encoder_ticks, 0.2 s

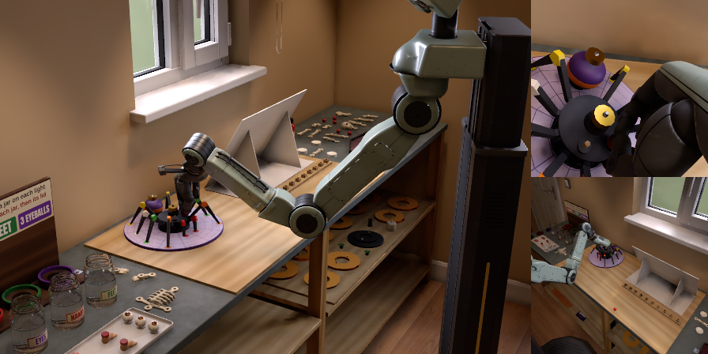R joints 1 34 93 -35 -107 53, 699 -114 69, 3 1 -100, 35 -94 0, 0, tips 22 48 126, 26 60 128, 8 52 84, -13 48 75. Torso joints 479. Base. Camera 282 1857 979, 9 -92 -37, -100 -9 1
2057,2438,3106,1645,827,2645,0,22,48,126,26,60,128,8,52,84,-13,48,75,479,0,0,2048

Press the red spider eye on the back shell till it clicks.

2059,2430,3082,1650,845,2657,0,26,70,113,30,42,116,8,52,80,-13,48,72,478,0,0,2048
